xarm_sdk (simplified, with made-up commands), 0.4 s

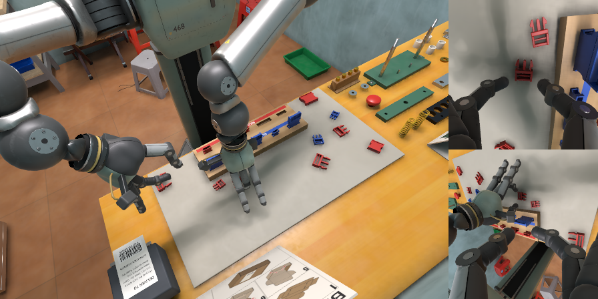R 530 -263 225, 1 57 -82, -1 -82 -57, 22, tips 0 -20 145, 23 101 130, 0 19 147, -23 101 131. L 529 -106 52, 1 1 -100, -99 15 -1, 38, tips 0 29 145, 23 -102 129, 0 -27 146, -23 -101 131. Base. Camera 841 -244 646, -56 20 -80, 48 87 -12
right.set_servo_cartesian([529.9, -263.0, 224.8, -145.1, -0.3, -0.9])
right.set_gripper_position(145)
right.move_thumb(0.0, -20.5, 145.0)
right.move_index(23.0, 101.5, 130.3)
right.move_middle(0.0, 18.8, 146.6)
right.move_ring(-23.0, 101.0, 130.7)
left.set_servo_cartesian([529.4, -105.5, 52.3, -179.3, 0.6, -98.6])
left.set_gripper_position(256)
left.move_thumb(0.0, 28.6, 144.6)
left.move_index(23.0, -102.5, 128.9)
left.move_middle(0.0, -27.1, 146.1)
left.move_ring(-23.0, -100.6, 131.0)
base.move(0.0, 0.0, 0.0)

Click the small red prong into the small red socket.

right.set_servo_cartesian([530.0, -262.9, 224.8, -145.1, -0.2, -0.9])
right.set_gripper_position(150)
right.move_thumb(0.0, -21.1, 145.1)
right.move_index(23.0, 103.1, 129.4)
right.move_middle(0.0, 19.1, 146.7)
right.move_ring(-23.0, 103.9, 127.8)
left.set_servo_cartesian([528.0, -105.0, 28.9, -179.4, 0.7, -98.1])
left.set_gripper_position(257)
left.move_thumb(0.0, 28.7, 144.5)
left.move_index(23.0, -102.5, 128.8)
left.move_middle(0.0, -27.2, 146.0)
left.move_ring(-23.0, -103.3, 128.4)
